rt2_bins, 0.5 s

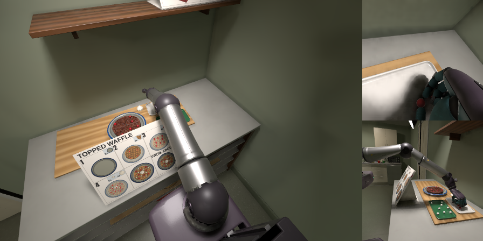R 774 -170 19, 0 0 -100, 45 -89 0, 9, tips 17 30 107, 18 65 108, 6 44 74, -10 40 66, -21 39 59. Base. Camera 11 115 807, 56 -32 -76, -49 -87 0

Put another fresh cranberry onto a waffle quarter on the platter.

0 128 128 128 128 128 128 251 129 131 128 129 123 128 128 128 128 128 128 128 128 128 128 128 128 128
